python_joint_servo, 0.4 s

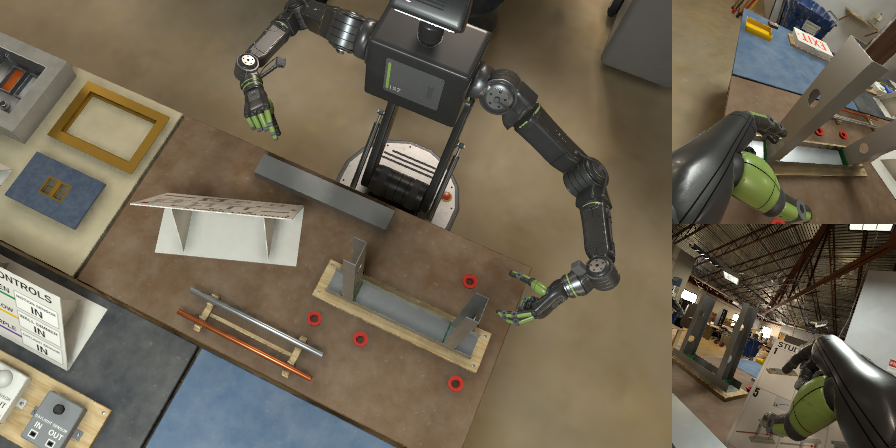R joints -41 42 43 124 135 -48 -57, 330 -301 201, 45 67 -58, 59 27 76, 35, tips 15 12 125, 15 81 126, 6 44 74, -10 40 66, -22 39 59. L joints 31 67 -7 70 114 -77 20, 493 443 231, -1 -87 -49, -97 -11 21, 87, tips 15 5 125, 24 -98 125, 6 -97 126, -10 -40 66, -21 -39 59. Torso joints 421. Base. Camera 1039 239 1710, -33 -16 -93, -44 90 0
right.servo_j([-0.710, 0.735, 0.755, 2.170, 2.357, -0.839, -0.999])
right.gripper.move(0.035)
right.move_thumb(0.015, 0.012, 0.125)
right.move_index(0.015, 0.081, 0.126)
right.move_middle(0.006, 0.044, 0.074)
right.move_ring(-0.010, 0.040, 0.066)
right.move_little(-0.022, 0.039, 0.059)
left.servo_j([0.545, 1.178, -0.127, 1.226, 1.985, -1.346, 0.345])
left.gripper.move(0.087)
left.move_thumb(0.015, 0.005, 0.125)
left.move_index(0.024, -0.098, 0.125)
left.move_middle(0.006, -0.097, 0.126)
left.move_ring(-0.010, -0.040, 0.066)
left.move_little(-0.021, -0.039, 0.059)
torso.move(0.421)
base.move(0.000, 0.000, 0.000)

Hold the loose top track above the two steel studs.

right.servo_j([-0.712, 0.739, 0.761, 2.173, 2.358, -0.837, -0.993])
right.move_ring(-0.010, 0.040, 0.065)
right.move_little(-0.021, 0.039, 0.059)
left.servo_j([0.342, 1.314, -0.103, 1.646, 1.974, -1.149, 0.655])
left.move_middle(0.006, -0.098, 0.126)
left.move_ring(-0.010, -0.041, 0.065)
torso.move(0.419)
